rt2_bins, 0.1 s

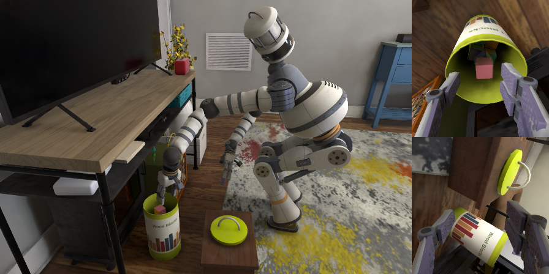R 336 92 242, -10 87 -48, -38 41 83, 70. L 501 433 344, 22 -10 -97, 46 89 1, 56. Camera 40 1196 1046, 31 -85 -43, -94 -34 0

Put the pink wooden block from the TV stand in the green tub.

0 128 128 128 128 128 128 107 123 127 134 128 129 128 135
